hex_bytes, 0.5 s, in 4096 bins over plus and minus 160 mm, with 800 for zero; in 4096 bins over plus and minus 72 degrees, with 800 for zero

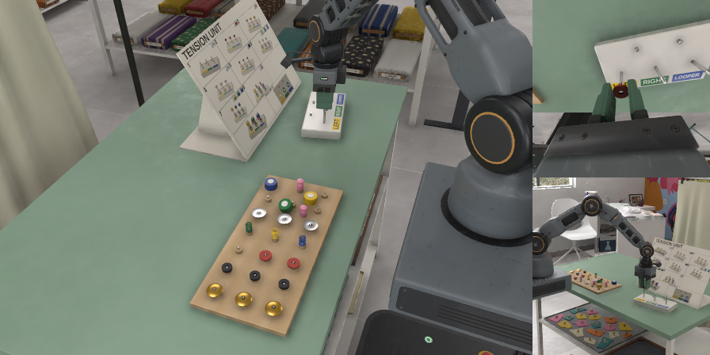R 122 608 1043, 0 100 0, 19 0 98, 22. Base. Camera 701, -3 63 77, 100 4 0

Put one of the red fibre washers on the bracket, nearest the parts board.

80280E83C800800800D2C800800800
